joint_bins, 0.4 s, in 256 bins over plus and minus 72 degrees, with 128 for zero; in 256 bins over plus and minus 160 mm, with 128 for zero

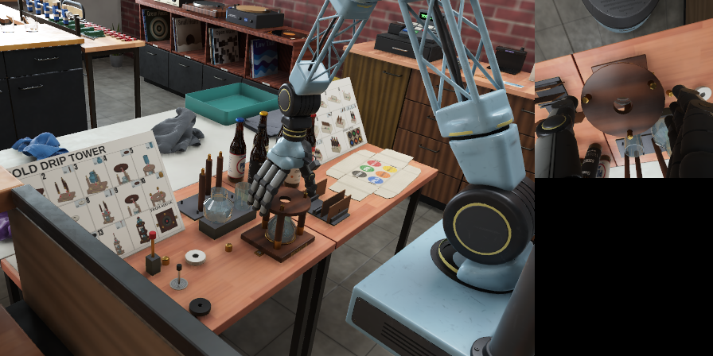R joints -2 27 -12 124 12 29 -97, 580 -79 150, 0 0 -100, 22 97 0, 152, tips 0 -91 176, 30 89 178, 0 91 178, -30 89 178. Torso joints 505. Base. Camera -95 791 772, 58 -67 -46, -72 -69 10

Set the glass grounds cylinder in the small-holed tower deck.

124 125 124 127 129 132 128 255 128 128 128 128 128 128 128 127 128 128 128 128 128 128 128 128
